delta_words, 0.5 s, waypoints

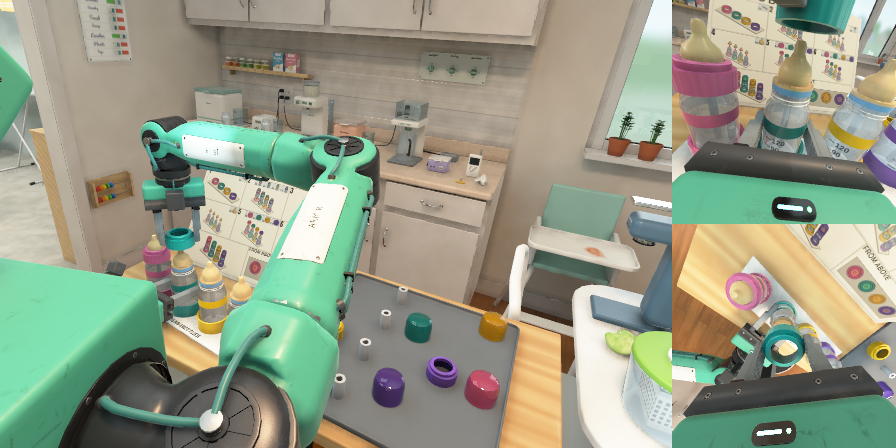R -302 393 742, 0 100 0, 93 0 37, 56. L -303 518 746, 55 10 83, 83 1 -55, 54. Base. Camera 585, 3 42 91, 100 -6 0

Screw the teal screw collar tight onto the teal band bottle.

R left 1 down 34 away 2 close 10 L right 0 tipaway 0 close 9
